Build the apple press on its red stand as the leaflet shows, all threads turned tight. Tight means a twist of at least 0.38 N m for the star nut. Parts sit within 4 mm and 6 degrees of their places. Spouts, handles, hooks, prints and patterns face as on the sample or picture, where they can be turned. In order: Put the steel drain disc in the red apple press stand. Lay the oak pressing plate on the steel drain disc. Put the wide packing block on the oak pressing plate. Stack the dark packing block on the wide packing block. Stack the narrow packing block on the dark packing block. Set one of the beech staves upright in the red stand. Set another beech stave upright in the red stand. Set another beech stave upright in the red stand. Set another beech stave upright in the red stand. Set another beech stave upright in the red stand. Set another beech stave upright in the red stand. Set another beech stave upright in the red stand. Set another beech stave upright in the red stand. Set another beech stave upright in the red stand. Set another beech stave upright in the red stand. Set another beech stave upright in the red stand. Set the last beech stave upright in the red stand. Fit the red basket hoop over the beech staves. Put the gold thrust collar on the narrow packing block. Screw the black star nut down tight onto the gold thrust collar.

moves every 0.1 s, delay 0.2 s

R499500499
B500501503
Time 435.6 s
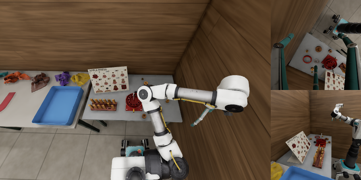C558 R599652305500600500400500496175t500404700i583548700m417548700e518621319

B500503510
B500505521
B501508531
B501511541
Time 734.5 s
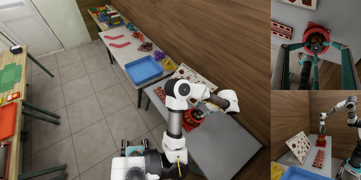C558 R638701319500600500543500410057t500465700i530518700m470517700e550598313

hold
hold
hold
Rt500503500i498498500m502499500
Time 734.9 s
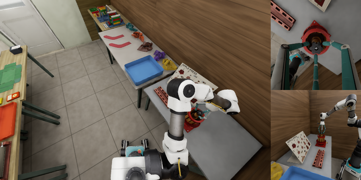C558 R638701319501600500564500423057t500465700i530518700m470517700e552593309

Rt500506500i496497500m504498500
Ri496497500m505497500
Rt500506500i496497500m505497500
Rt500506500i496497500m505497500
Rt500506500i496498500m504497500
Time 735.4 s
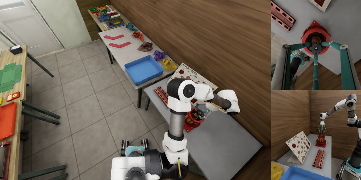C558 R638701319501600500564500423045t500472700i526515700m475515700e552593309

Rt500506500i495498500m504497500
Rt500501500i499500500m505498500
Rt500506498i494496498m506497498
Rt500518493i479487492m521488492
Rt500526491i470482488m529483488
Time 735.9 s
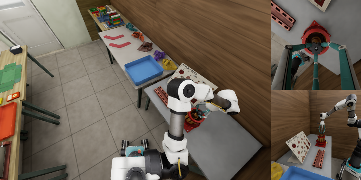C558 R638701319501600500564500423037t500476700i523514700m479512700e552593309

hold
R499499498500502500500t500523492m528483488
R499499498500520500500
R499499498501541500500t500524492i469483488m530482487
R499500498501557500500t500528490i465481485m533479485
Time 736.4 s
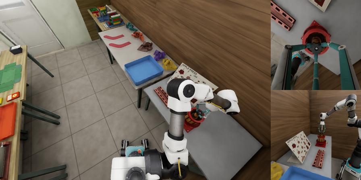C558 R638701319501600500562500422033t500478699i522512699m481512699e551594310

R499500498501565500500t500531488i461479482m536477482
R499499498500567500500t500532487i459478481m538476481
R499499498500568500500i459479481
R498499498500568500500
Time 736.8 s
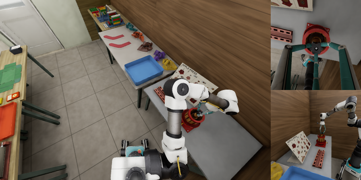C558 R638701319501600500514500401033t500478699i522511699m481512699e549600314

R498499497501568500500
R498499497501568500500e501525513
R497499497501568500500
R497499497501568500500
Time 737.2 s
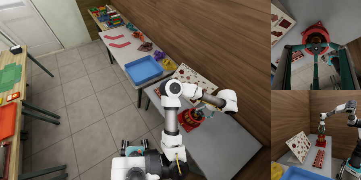C558 R638701319501600500440500420033t500478698i521512699m481511699e546610320

R497500498500568500500
R497499498501568501500e502521509
R497499498501568501500
R497499498501568500500
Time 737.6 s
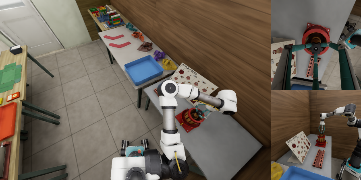C558 R638701319501600500400501495032t500478699i521512699m480510699e544620324

R496499498500568500500
R496499499500568500500
R496499499501568501500e504519507
R496500499501569501500t500532488i459483482m538474480e505516505
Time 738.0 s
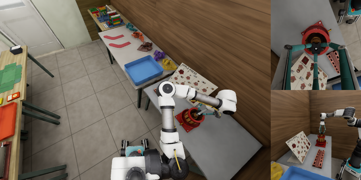C558 R638701319501600500425501567032t500478698i521511699m481511699e544627327

R495500498501569501500i456486481m535471480
R494500498501569501500i453490481m530468481
R492500498501568501500t500532487i454484481m530472482
R496499499500498500500
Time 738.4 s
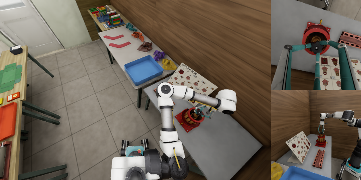C558 R638702319501600500493500600034t500479698i529504699m492518698e543633329

hold
Rt500530489m517468486
Ri451489483m523471484
Ri455485483m528473483
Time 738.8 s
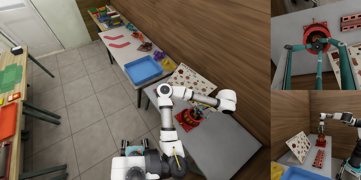C558 R638702319501600499506500600034t500480697i531501698m495519696e543634329

Ri456484483m530474483
R496499500500504500500i457483483m532475482
R496499500500510500500i457482483m533475481e505499500
R496499500500511500500
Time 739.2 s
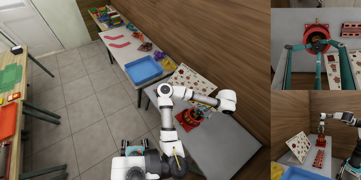C558 R639702319501600500501500600034t500480698i530503698m493519697e544634330

R495499500501508500500
hold
Rt499530489m529475482
hold
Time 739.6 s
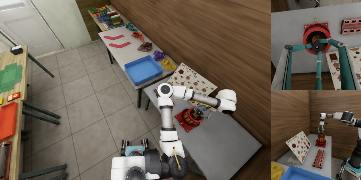C558 R639702319502600500511500599035t500480697i532500698m496520696e544634330

hold
R494499501500506500500t499530489i454484483m529476482
R494499501500511500500
R494498501500511500500
hold
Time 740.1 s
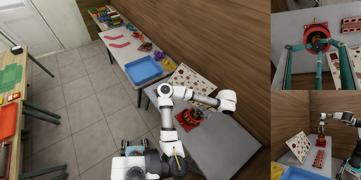C558 R639702319502600500513500599035t500481697i532500698m497520696e544634330

Rt499529489i452486482m525476484
hold
hold
R493498502502506501500t499529489i451487482m523475485
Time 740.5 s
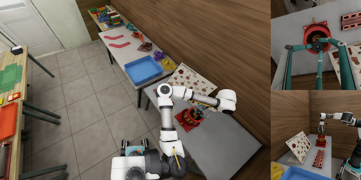C558 R639702319502600499522501598036t500481697i534498698m501521695e544635330

R493498502502510501500
R492498502501510501500i447492482m518468486
R492498502501506500500
hold
hold
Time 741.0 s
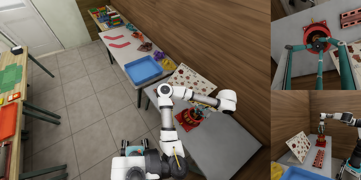C558 R639702319502600499530501595037t500482697i535496698m504522695e543636330

hold
Rt500515495i474492493m510487494
R491497502t500499500i500500501m501500500
R491496502i501501500m499500500
R491494502t500498500i501502500m498500500
R491485501501501502500t500498500i500502500m497500500
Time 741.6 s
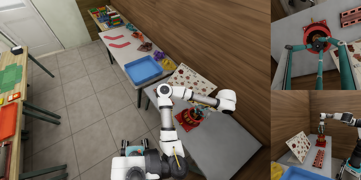C558 R639702319502600499530500595039t500481698i536495698m504522695e543636330

R491472501501501503500t500498499i501502500m497501500
R494455501t500493500i502512501m483503502
R499445500t500486500i503519501m470500503
R502445499t500487502i501517501m473499504
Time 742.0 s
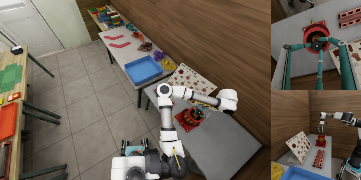C558 R638696319501600500531500595044t500477698i538497698m500523695e544631329

R502452498i497511500m482496502
R500469498i495505500m493497501
Ri495502500
Rm498499501
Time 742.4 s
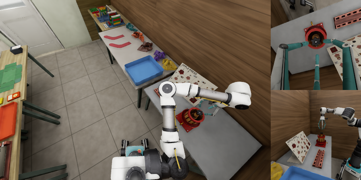C558 R640679319500600500531500595064t500463700i537517699m470521699e548623327

hold
Ri499501500m499499500
R499500498
hold
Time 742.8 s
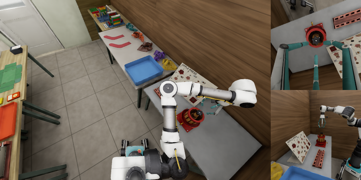C558 R640677319500600500531500595063t500463700i534518699m467520700e548622326

hold
R499500498
hold
hold
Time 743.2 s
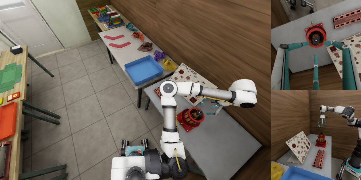C558 R640677319500600500531500595063t500463700i533519699m467519699e548622326

hold
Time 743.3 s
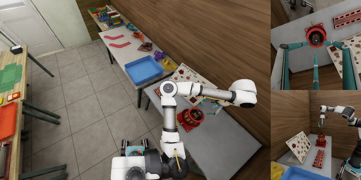C558 R640677319500600500531500595063t500463700i533519699m467519699e548622326

hold
R499500499
done
